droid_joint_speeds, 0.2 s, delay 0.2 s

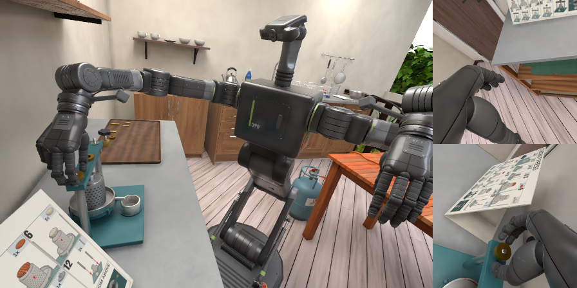R joints 101 28 -90 48 107 -63 -24, 678 -195 230, 0 0 -100, 75 67 0, 37, tips 15 21 124, 24 73 125, 6 73 125, -10 40 66, -21 39 60. L joints 98 93 -62 131 89 -85 38, 344 367 295, 0 0 -100, -100 1 0, 96, tips 15 12 123, 21 -106 124, 4 -106 125, -13 -107 122, -28 -104 102. Torso joints 272. Base. Camera 835 277 535, -76 -50 -42, -59 80 13

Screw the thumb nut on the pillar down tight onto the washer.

[0.00, 0.00, 0.00, 0.00, 0.00, 0.00, 0.00, 0.69, 0.000, 0.018, -0.001, 0.001, -0.023, 0.002, 0.000, -0.028, 0.001, 0.000, 0.000, 0.000, 0.000, 0.000, 0.000, 0.00, 0.00, 0.00, 0.00, 0.00, 0.00, 0.00, 0.00, 0.000, 0.000, 0.000, 0.000, 0.000, 0.000, 0.000, 0.000, 0.000, 0.000, 0.000, 0.000, 0.000, 0.000, 0.000, 0.000, 0.000, 0.000, 0.00]
